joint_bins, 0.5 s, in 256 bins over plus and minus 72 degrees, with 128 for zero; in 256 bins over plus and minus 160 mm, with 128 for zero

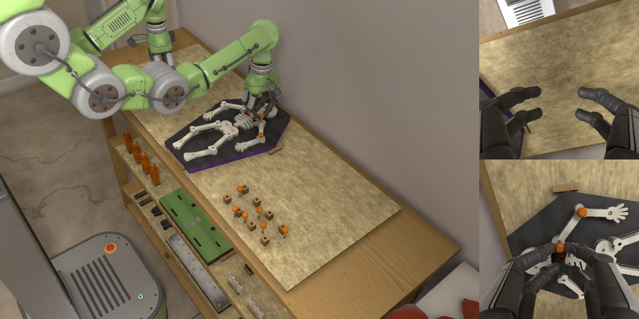R joints -3 29 23 49 136 125 -36, 626 -165 75, 0 0 -100, -100 8 0, 9, tips 18 -11 146, 18 14 146, -18 6 146, -18 -5 146. L joints -9 -8 47 78 113 156 15, 478 139 102, 0 0 -100, 29 96 1, 50, tips 19 33 132, 18 -33 132, -18 -33 132, -18 33 132. Torso joints 792. Base. Camera -20 -911 893, 42 55 -72, 80 -60 2

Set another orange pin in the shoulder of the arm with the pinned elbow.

128 128 127 128 129 127 129 0 128 128 128 128 128 128 128 128 128 128 128 128 128 128 128 128 128 128 128 100 128 128 128 128 128 128 128 128 128 128 128 128 128 128 128 128
